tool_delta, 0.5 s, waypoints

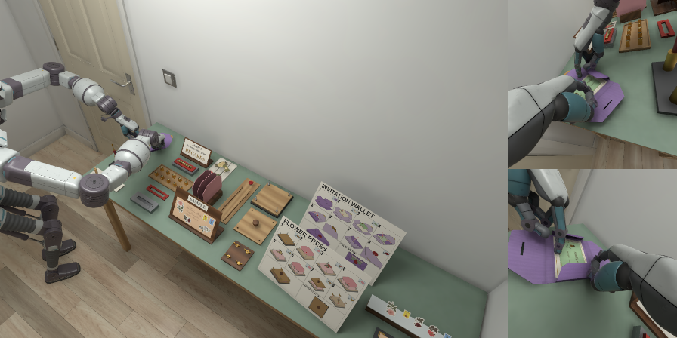R -503 1454 1483, 1 100 1, 20 -1 98, 0, tips 44 96 117, 40 136 150, 7 50 81. L -689 1443 1558, -10 98 -15, -99 -10 -4, 0, tips 44 -96 117, 40 -136 149, 8 -50 80. Base. Camera 1466, 3 73 68, 100 -4 0

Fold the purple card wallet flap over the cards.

R500499504503500499500t500500500i500498500m500499500 L498498509516492501500t500500500i500499500m500501500 B500500500
